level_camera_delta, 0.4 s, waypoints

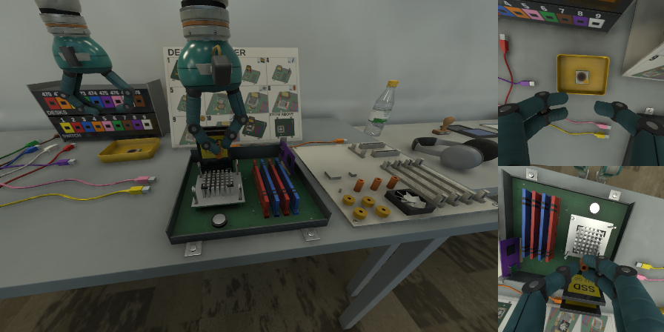R -53 127 275, 1 100 0, -92 1 -39, 3, tips 0 -11 145, 12 10 146, -12 9 146. L -337 111 408, -3 100 8, 98 1 20, 33, tips 0 26 130, 12 -24 131, -12 -25 131. Base. Head -8 33. Camera 235, 0 54 84, 100 0 0

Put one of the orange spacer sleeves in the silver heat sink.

R458503504501500501497t500501500i500498500m500499500 L500499500500500500499t500500500i500500500m500500500 B500500500
